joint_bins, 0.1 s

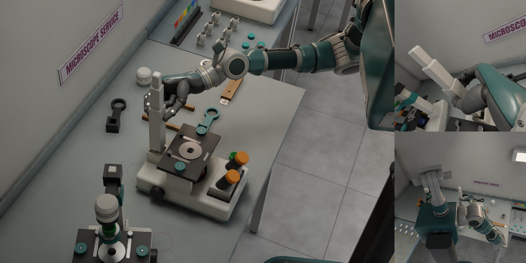R joints -4 30 -14 110 55 -25 49, 517 -75 219, 29 90 -33, 95 -31 1, 25, tips 15 28 124, 24 68 125, 6 68 125, -10 43 56, -22 42 51. Torso joints 828. Base. Camera 385 862 1186, 3 -68 -73, -99 -9 5

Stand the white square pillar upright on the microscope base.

127 128 128 127 128 129 127 26 128 128 128 128 128 128 128 128 128 128 128 128 128 128 128 128 128 128 128
